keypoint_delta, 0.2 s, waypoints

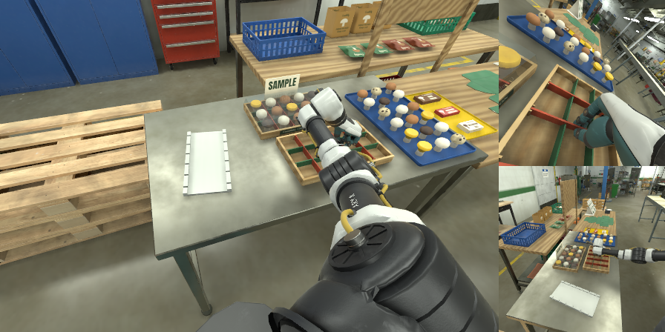R 345 589 663, 4 100 0, 99 -4 15, 0, tips 15 37 125, 23 50 125, 6 53 125, -10 41 63, -21 39 57. Base. Head -43 46. Camera 1471, 1 73 68, 100 -1 0

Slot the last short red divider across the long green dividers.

R500503500500501500500501500t501508498i500501500m500498499r500500499l500500500 B500500500 E501500
